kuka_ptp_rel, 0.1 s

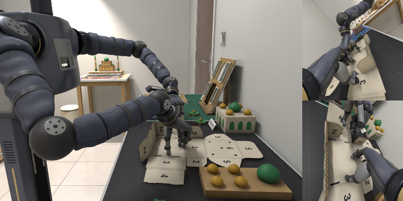R joints 42 32 -57 97 53 -59 -4, 529 -59 17, 1 0 -100, 59 81 1, 62, tips 15 8 124, 23 86 125, 6 84 125, -10 40 66, -22 39 59. L joints 83 42 -116 92 -13 26 81, 508 60 63, 5 -39 -92, -11 91 -40, 28, tips 16 -17 107, 16 -77 108, 6 -44 74, -9 -40 66, -21 -39 59. Torso joints 679. Base. Camera 532 -797 378, -12 96 -24, 99 11 -2

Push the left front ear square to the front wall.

R: PTP_REL {A1 -0.16, A2 -0.03, A3 -0.04, A4 -0.32, A5 0.05, A6 0.31, A7 -0.26}
R: GRIP(62.7)
L: PTP_REL {A1 -0.69, A2 0.27, A3 -0.11, A4 1.21, A5 -0.11, A6 -1.76, A7 -0.38}
L: GRIP(28.4)
